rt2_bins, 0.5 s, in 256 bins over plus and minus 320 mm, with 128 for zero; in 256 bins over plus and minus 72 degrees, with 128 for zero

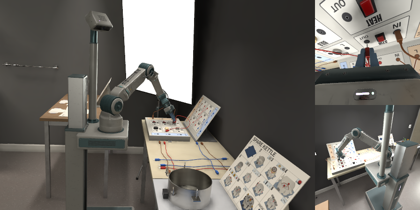R 542 434 84, 53 -19 -83, 34 94 1, 11. Base. Camera 170 -1601 683, 11 97 -23, 99 -9 7

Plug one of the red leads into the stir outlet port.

0 128 128 122 128 129 128 255 128 128 128
